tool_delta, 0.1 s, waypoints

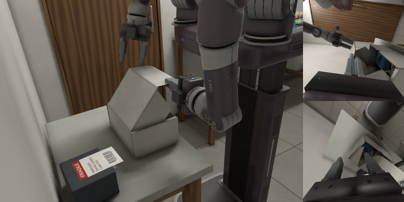R -94 274 868, -23 96 -17, 94 17 -29, 66. L 32 294 677, -46 -1 89, -8 100 -4, 2. Base. Camera 1346, -4 46 89, 100 8 0

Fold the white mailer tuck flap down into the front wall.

R445534508482511448520 L499542500498500578501 B500500500
